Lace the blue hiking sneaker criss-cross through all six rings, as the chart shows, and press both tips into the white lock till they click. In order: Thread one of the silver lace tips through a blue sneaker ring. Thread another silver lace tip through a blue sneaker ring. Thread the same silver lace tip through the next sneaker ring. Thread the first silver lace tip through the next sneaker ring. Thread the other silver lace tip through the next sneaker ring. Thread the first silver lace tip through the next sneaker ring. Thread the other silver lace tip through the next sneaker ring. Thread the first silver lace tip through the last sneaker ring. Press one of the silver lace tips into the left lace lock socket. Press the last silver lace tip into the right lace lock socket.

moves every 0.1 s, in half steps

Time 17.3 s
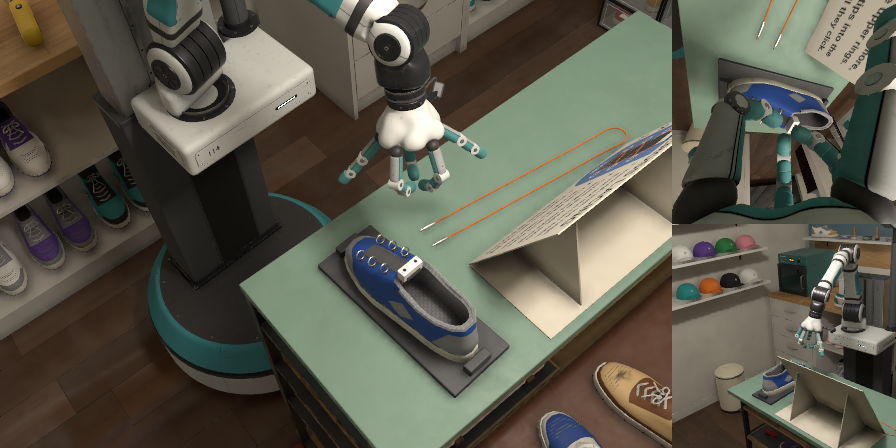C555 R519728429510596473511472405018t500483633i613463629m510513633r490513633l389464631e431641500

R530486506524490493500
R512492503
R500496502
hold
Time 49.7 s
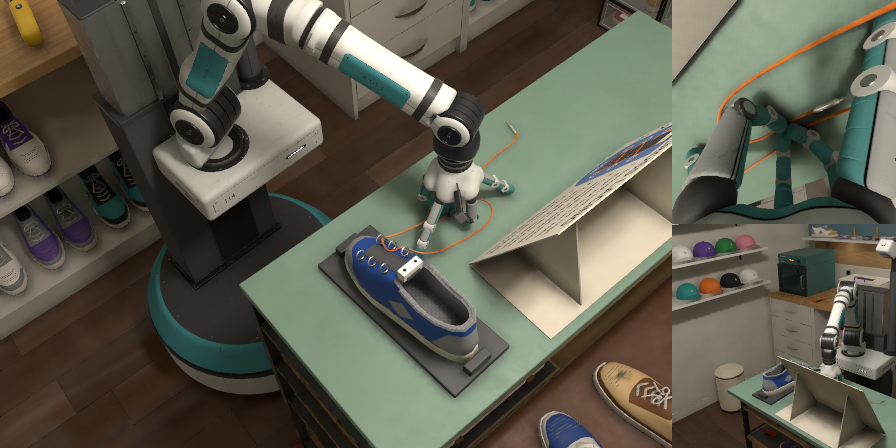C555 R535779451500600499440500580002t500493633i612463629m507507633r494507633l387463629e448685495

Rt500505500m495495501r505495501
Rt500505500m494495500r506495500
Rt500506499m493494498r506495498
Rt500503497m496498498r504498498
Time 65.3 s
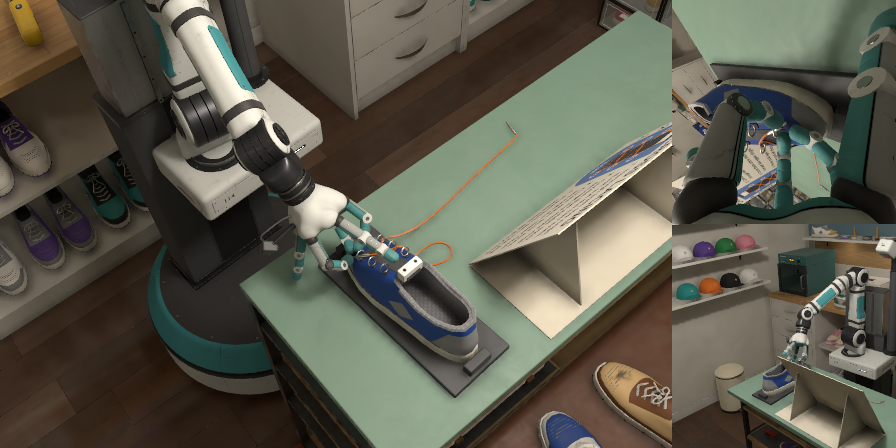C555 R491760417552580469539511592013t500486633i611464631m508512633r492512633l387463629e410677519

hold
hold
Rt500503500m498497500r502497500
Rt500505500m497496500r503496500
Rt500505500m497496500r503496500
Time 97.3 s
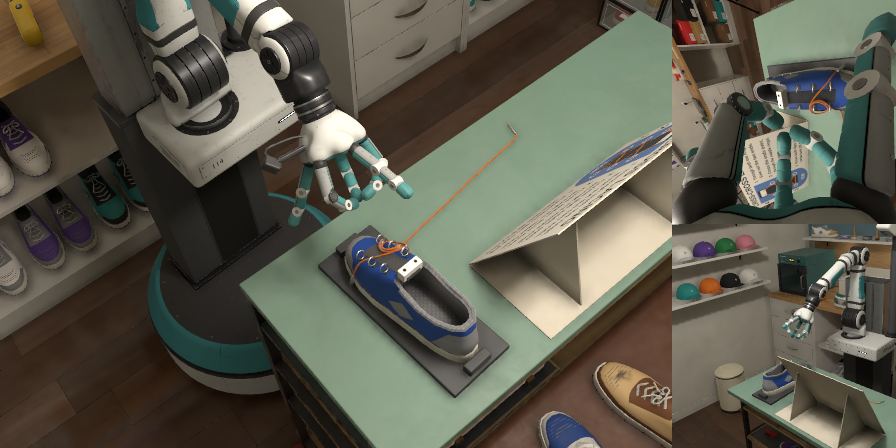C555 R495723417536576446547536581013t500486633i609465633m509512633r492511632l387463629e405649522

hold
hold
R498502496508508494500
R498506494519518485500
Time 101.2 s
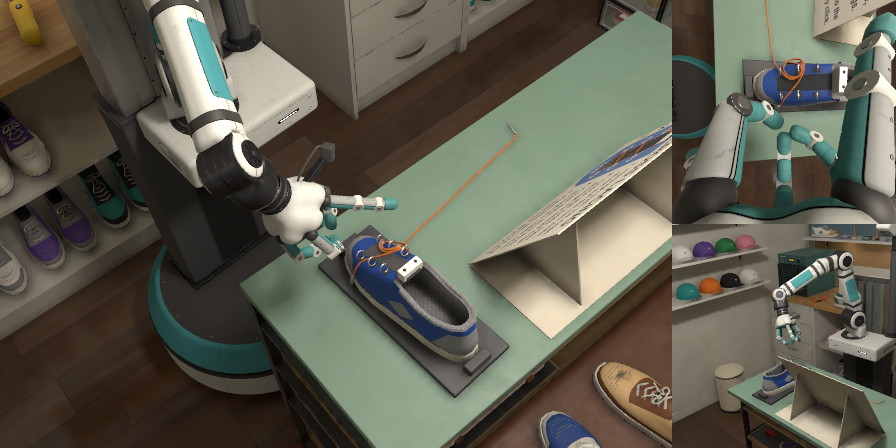C555 R483737412547587513486522403013t500486633i609465633m509512633r492512632l387463629e420650494

R480508501553576509500
R490516503550574505500
R496522504548570504500
R500526504550568501500
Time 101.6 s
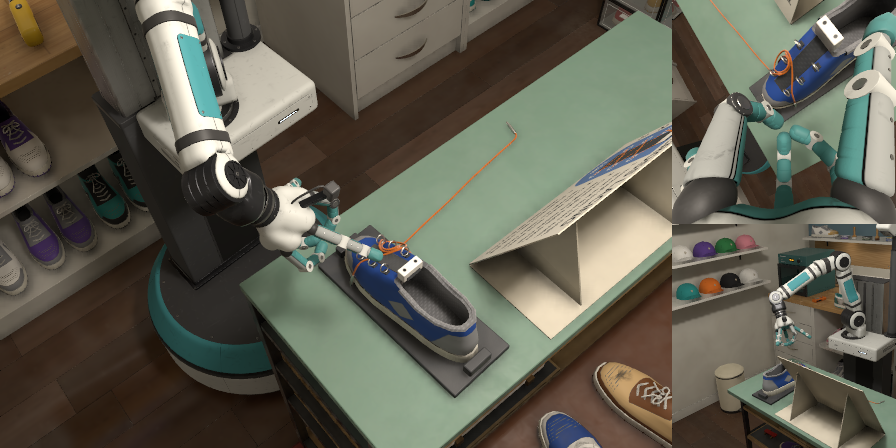C555 R480740413551584519438552441013t500486633i609465633m509512633r492512632l387463629e420651491

R504530504552570501500
R504530504554568503500
R504528506554564503500
R502530506558562503500
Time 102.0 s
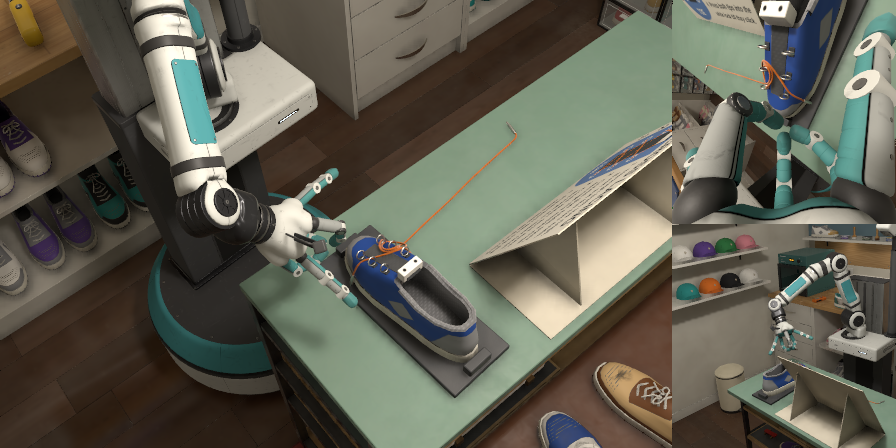C555 R482747414562575523422561512013t500486633i609465633m509512633r492512632l387463629e421652486

R502530506560562505500
R504528504558558505500
R504524504554550505500
R502520504544538504500
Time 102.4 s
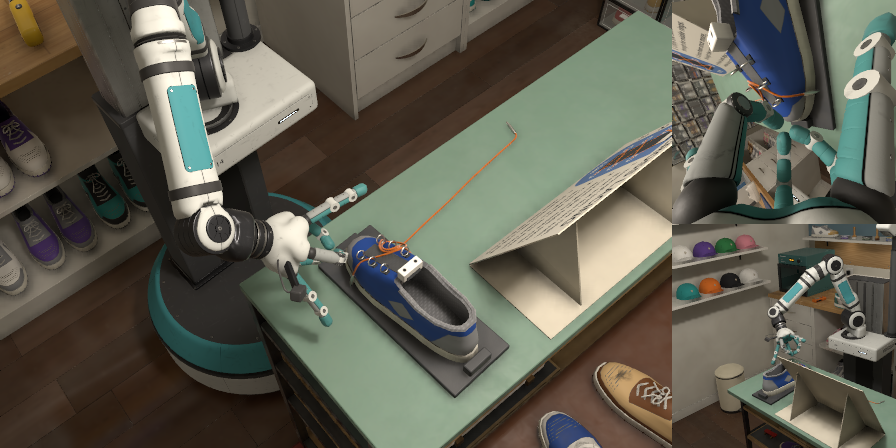C555 R483753414570566526438540567013t500486633i609465633m509512633r492512632l387463629e421654480

R500512502530524502500
R500504502514512501500
hold
hold
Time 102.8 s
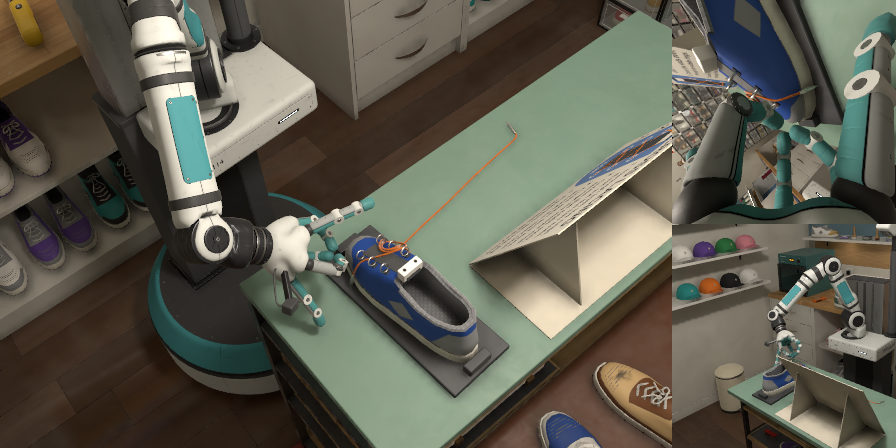C555 R484755415573563527446528579013t500486633i609465633m509512633r492512632l387463629e421655478

hold
hold
R504506500494494492500
R510516497489488483500
R518526493485482475500
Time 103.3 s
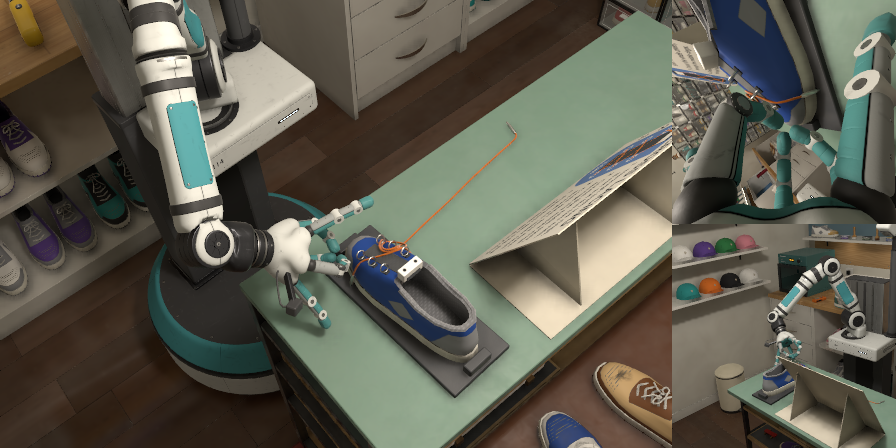C555 R485756414574561527445533576013t500486633i609465633m509512633r492512632l387463629e422656475

R524530491482480471500
R522524497487486479500
R518516503493494490500
R512508507
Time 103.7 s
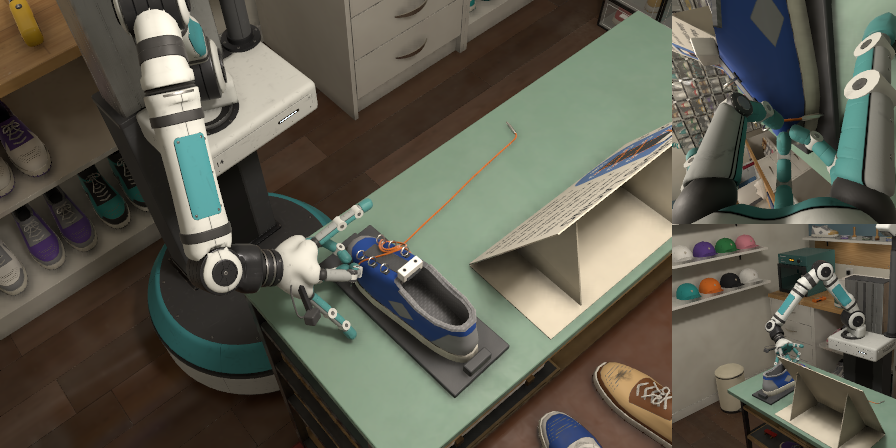C555 R490762413580551531443550565013t500486633i609465633m509512633r492512632l387463629e424661467

R508504506
hold
Rt500502500m499499500r501499500
Rt500505500m497496500r503496500
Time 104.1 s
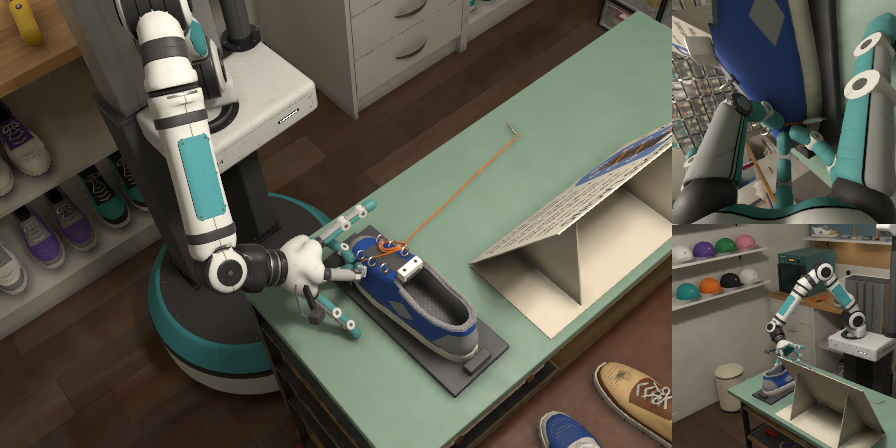C555 R491763414580551531443550565012t500486632i609465633m509511633r492511632l387463629e424661467

hold
Rt500505500m496496500r503496500
Rt500505500m496496500r503496500
Rt500505500m495495501r504495501
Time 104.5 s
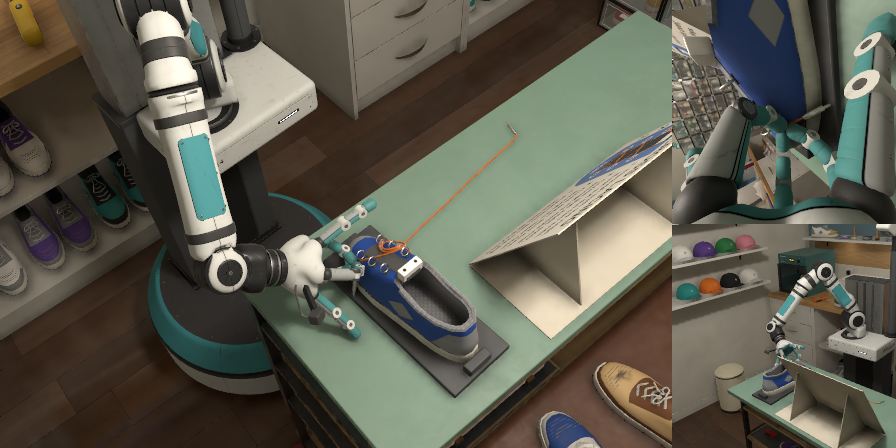C555 R491763414580551531443550565002t500492633i609465633m507507634r493507634l387463629e424661467

Rt500505500m495494501r505495501
Rt500505500m494494499r506495500
Rr507495498
Rt500504496r505497497l501500501
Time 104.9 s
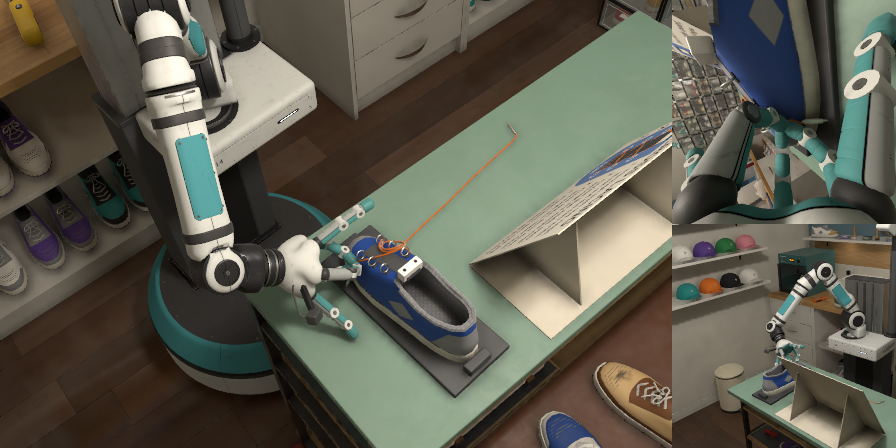C555 R491762414580551531443550565000t500494636i609465633m505505637r494504637l387463629e424661467

Rt500506494i501500499m494494495r506495495l506502505
Ri498501502
Ri496501503m494495495l506502505
Ri496501503l506502505
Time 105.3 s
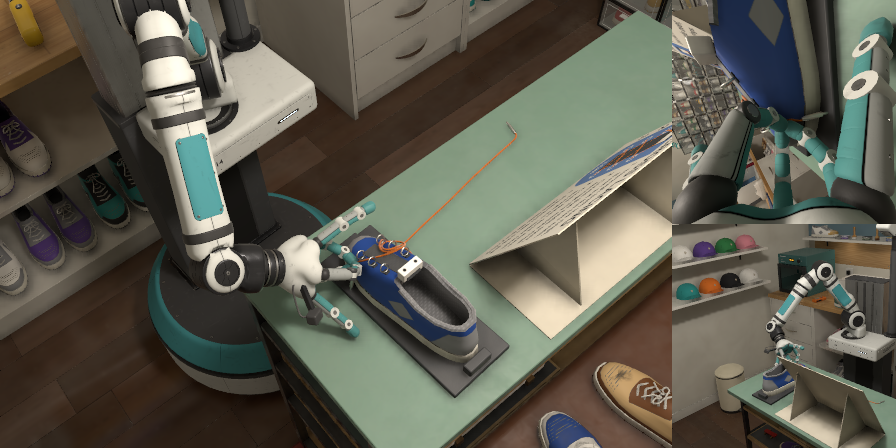C555 R491762414580551531443550565000t500494635i606466636m505504637r494504637l393465634e424661467

Rl506502505
Ri496501503l506502504
Ri496501503l506502504
Rl506502504
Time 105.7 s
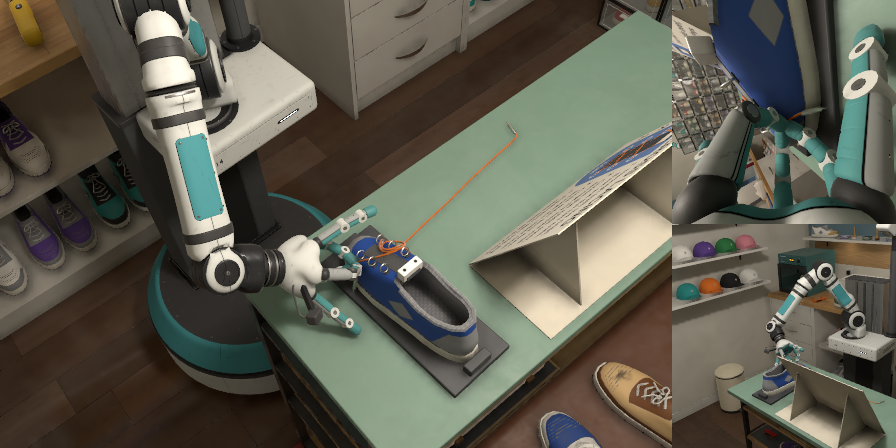C555 R491762414580551531443550565000t500494635i601467639m505504637r494504637l400468639e424661467

Rl506502504
Ri500500499
R504500504t500508493i501500499m493494494r507494494
R500498502t500510491i499500500m492492492r509492492
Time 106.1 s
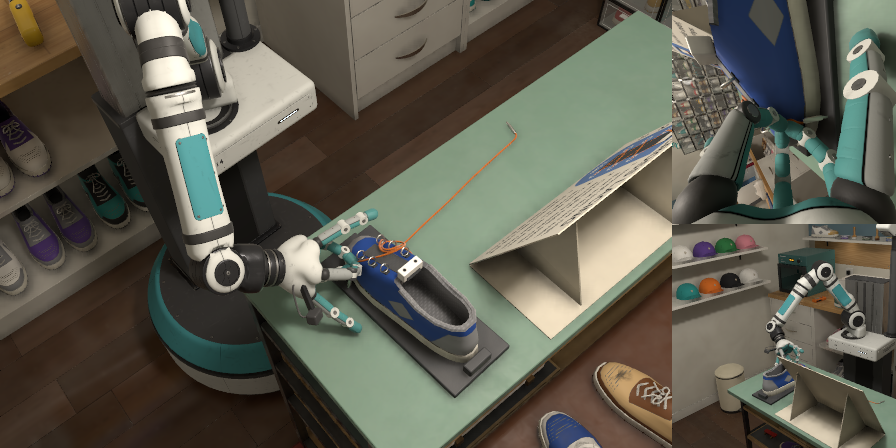C555 R491762414580551531443550565000t500494635i600468640m505504637r494504637l405469643e424661467

R496494498t500511490i495502503m491491491r509491491l502500501
R486488497i494502504l502501501
R480486495i494502504l502501501
R480488495i496501502l502501501
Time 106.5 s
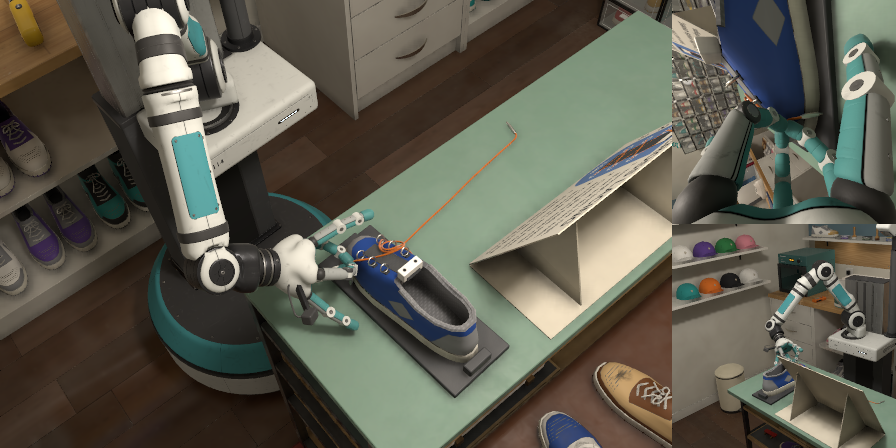C555 R489761413580551531443550565000t500494635i596469642m505504637r494504637l407470643e423660468

R486492497l503501501
R494494498
Ri498501501l502501501
Ri497501501
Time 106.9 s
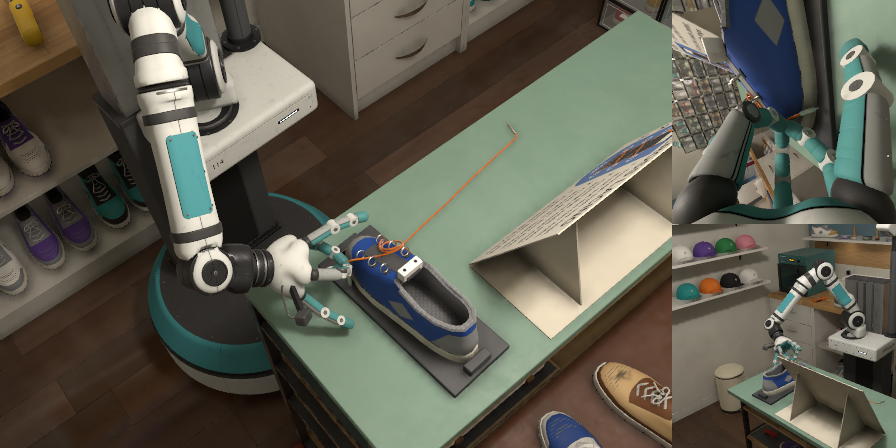C555 R487760412580551531443550565000t500494635i592470644m505504637r494504637l410471645e422660468

hold
Rl501500500
hold
hold
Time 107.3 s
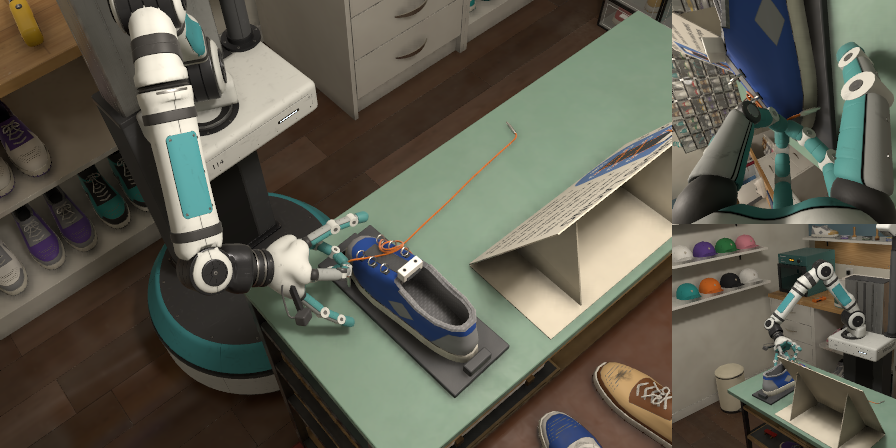C555 R487760412580551531443550565000t500494635i589471645m505504637r494504637l411471645e422660468

R498500500498500508500t500506493i507498496m495496493r506496493l493497496
R496500498497500518500t500497496i516495491m502505498r500505498l487496492
R494500498495502528500t500492497i522493485m504508496r497508496l482494489
R492502496494504538500t500491498i516495489m504509497r497509497l485495490
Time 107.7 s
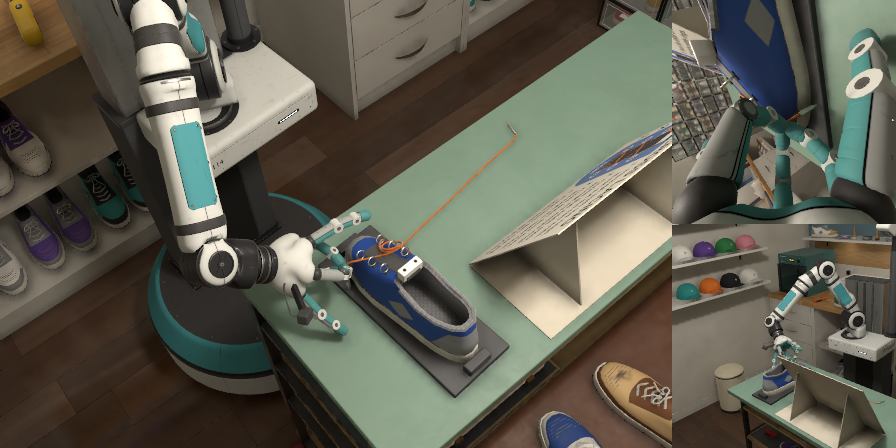C555 R486760411573561529438544565003t500491632i603467637m507507634r494507634l400467639e423658471

R492502496492504542500i510497492m502506498
R494502494492504542500t500497501m501502500r498503500l493498494
R494502494490504545500t500500501r499500500
R492504494490506545500
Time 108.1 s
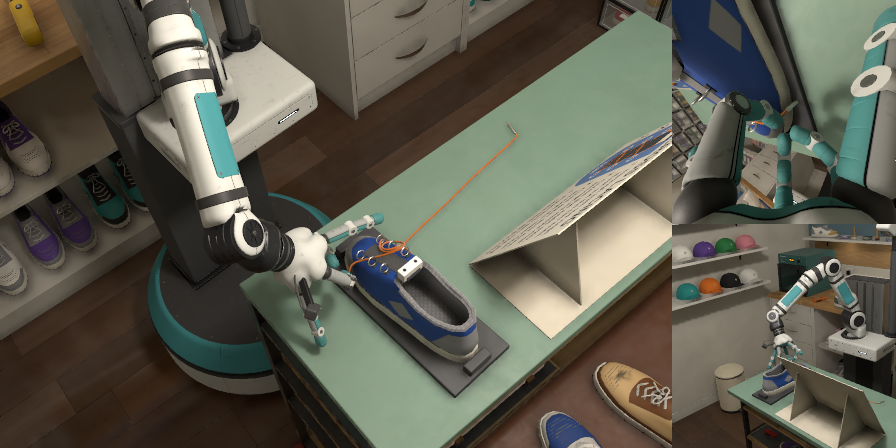C555 R484762410554581524429528565015t500484632i613464629m509512633r491513632l390464631e425656478

R494506496490506543500
R498510498490504537500
R506518504493504524500
R511524509497502512500
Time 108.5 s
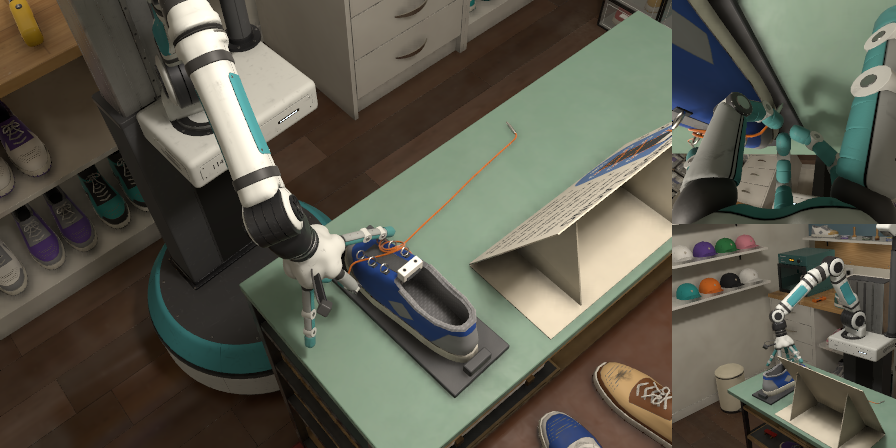C555 R483765409527595516426510567015t500485633i613464629m509512633r491512632l388464629e429655480

R513522511
R513518511
R511514509500500500500
R508510508
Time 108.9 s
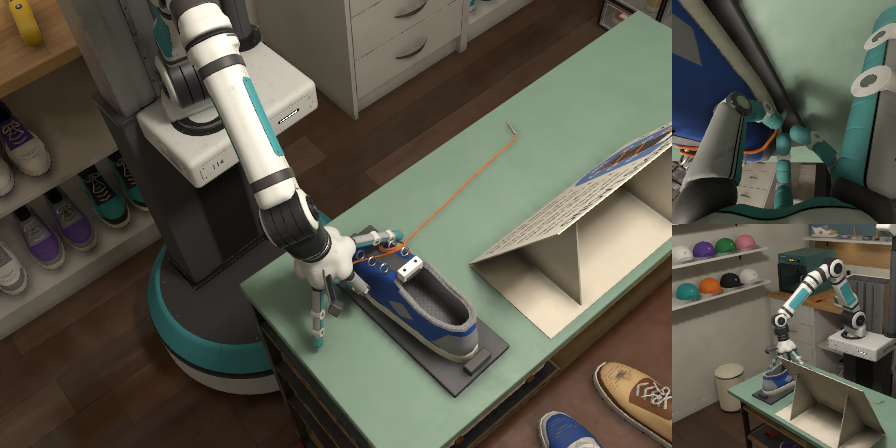C555 R486770411525596515426509567014t500485633i613464629m509512633r491512632l388464629e431656479

R506504506
R504502504
hold
Rt500501501m498498500r501499501
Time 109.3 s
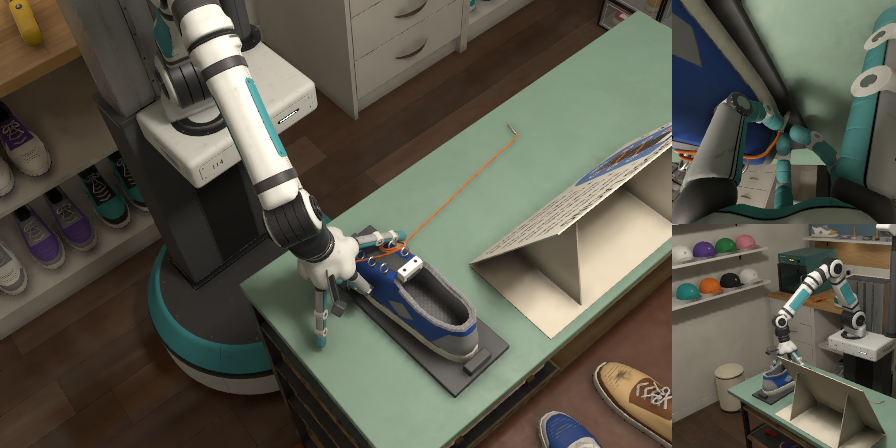C555 R487771412525596515427509567014t500486632i613464629m509512633r491512632l388464629e431656479

Rt500504501m497496500r503497501
Rt500504500m497496499r503496500
Rt500505500m497495500r504496500
Rt500505499m497495499r504495499
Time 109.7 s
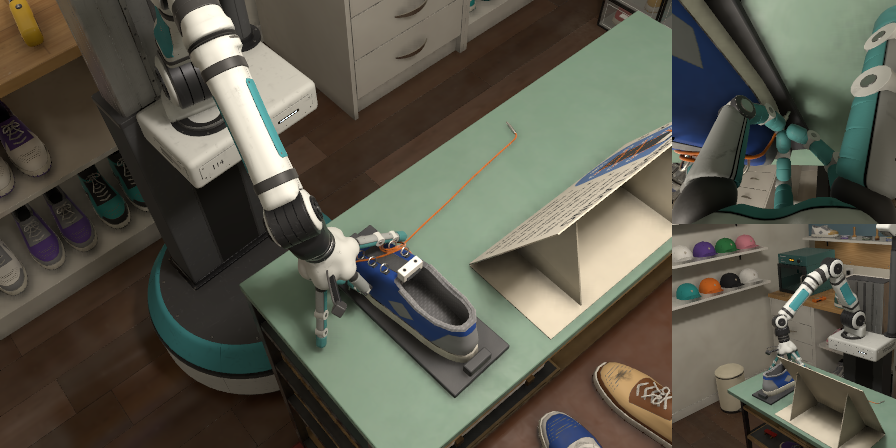C555 R487771411525596515427509567006t500489633i613464629m507508633r493509633l388464629e431656479

Rt500505500m496495501r504495500
Rt500501500m495495501r501499499
Rt500500499m494495500
Rt500503497i499500501m497498496r503497496l501500501
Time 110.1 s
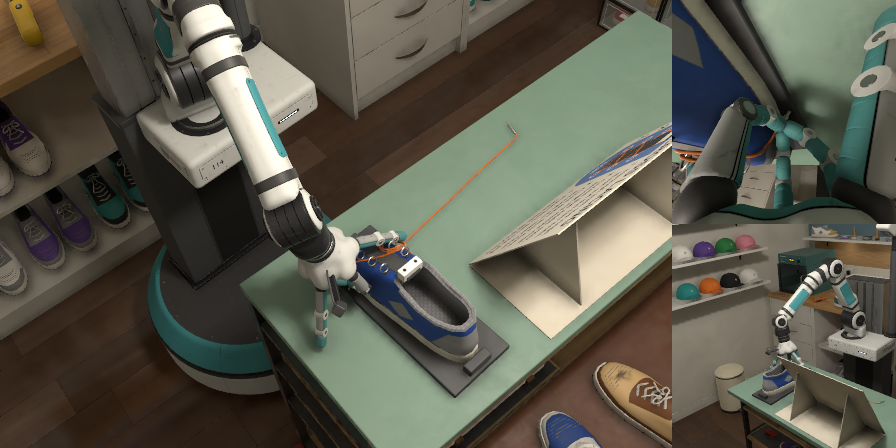C555 R487771411525596515427509567002t500491634i613464629m505504636r493508635l388464629e431656479

Rt500505496i496501503m496498495r505495496l504501504
Ri494502506m497499495l506502505
Ri494502505l506502505
Ri494502505l506502505
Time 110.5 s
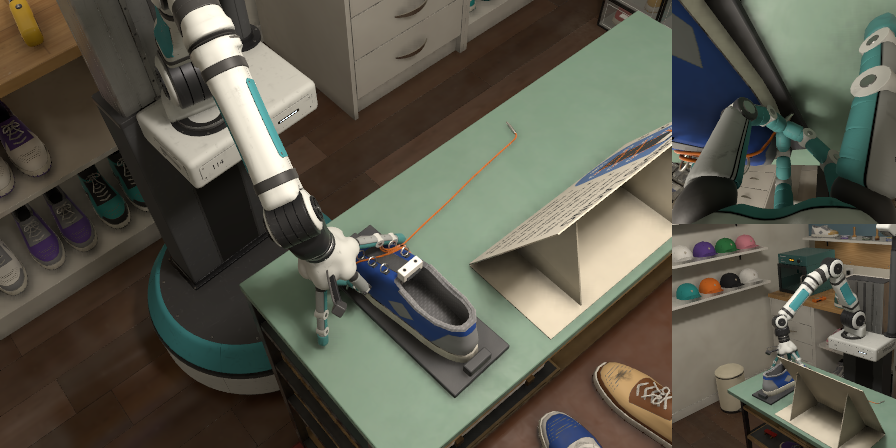C555 R487771411525596515427509567001t500491633i608465634m505503634r493508635l393465634e431656479

Ri494502505l506502505
R498498504i494502505l506502504
R496492502l506502505
R492486498i499500501l506502504
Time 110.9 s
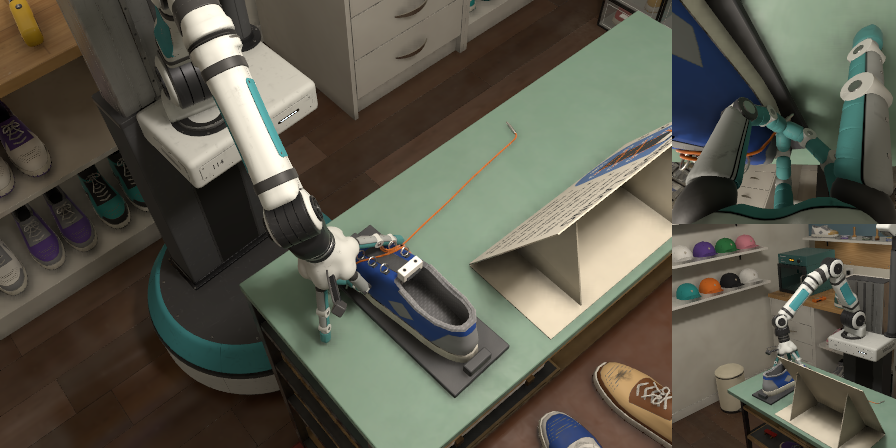C555 R487770412525596515426509567001t500491633i601467639m505503633r493508635l396466636e431656479

R488476495l506502504
R486474493t500503498m497499498r504496496l501500501
R488478495i502499498r504495496l497499498
R490486497l495498496
